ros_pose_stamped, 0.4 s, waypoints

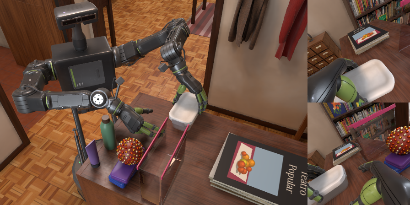R 573 194 1216, -1 86 -51, 100 0 -2, 96, tips 15 -12 123, 24 105 124, 6 106 125, -10 40 66, -21 39 60. L 557 333 1233, 18 -17 -97, -74 -67 -2, 94, tips 15 9 124, 21 -99 124, 4 -100 125, -12 -100 122, -28 -105 101. Camera 1224 -35 1955, -69 24 -68, 33 94 -1
right_pose: {position: {x: 0.5726, y: 0.1937, z: 1.2163}, orientation: {x: -0.618, y: -0.611, z: -0.343, w: 0.356}}
right_gripper: {position: 0.0960}
right_thumb: {thumb_x: 0.0150, thumb_y: -0.0123, thumb_z: 0.1230}
right_index: {index_x: 0.0237, index_y: 0.1054, index_z: 0.1243}
right_middle: {middle_x: 0.0061, middle_y: 0.1063, middle_z: 0.1253}
right_ring: {ring_x: -0.0099, ring_y: 0.0401, ring_z: 0.0663}
right_little: {little_x: -0.0211, little_y: 0.0391, little_z: 0.0600}
left_pose: {position: {x: 0.5573, y: 0.3329, z: 1.2331}, orientation: {x: 0.907, y: -0.403, z: 0.118, w: 0.039}}
left_gripper: {position: 0.0937}
left_thumb: {thumb_x: 0.0148, thumb_y: 0.0091, thumb_z: 0.1239}
left_index: {index_x: 0.0211, index_y: -0.0994, index_z: 0.1244}
left_middle: {middle_x: 0.0042, middle_y: -0.0998, middle_z: 0.1253}
left_ring: {ring_x: -0.0124, ring_y: -0.1001, ring_z: 0.1215}
left_little: {little_x: -0.0277, little_y: -0.1051, little_z: 0.1012}

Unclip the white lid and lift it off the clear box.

right_pose: {position: {x: 0.5727, y: 0.1939, z: 1.2162}, orientation: {x: -0.618, y: -0.611, z: -0.343, w: 0.356}}
right_thumb: {thumb_x: 0.0149, thumb_y: -0.0120, thumb_z: 0.1231}
right_middle: {middle_x: 0.0054, middle_y: 0.1063, middle_z: 0.1253}
right_ring: {ring_x: -0.0100, ring_y: 0.0404, ring_z: 0.0663}
right_little: {little_x: -0.0214, little_y: 0.0393, little_z: 0.0602}
left_pose: {position: {x: 0.5472, y: 0.3200, z: 1.2323}, orientation: {x: 0.858, y: -0.498, z: 0.116, w: 0.052}}
left_gripper: {position: 0.0788}
left_thumb: {thumb_x: 0.0135, thumb_y: -0.0310, thumb_z: 0.1260}
left_index: {index_x: 0.0206, index_y: -0.0768, index_z: 0.1258}
left_middle: {middle_x: 0.0039, middle_y: -0.0847, middle_z: 0.1250}
left_ring: {ring_x: -0.0125, ring_y: -0.0937, ring_z: 0.1222}
left_little: {little_x: -0.0277, little_y: -0.1053, little_z: 0.1011}
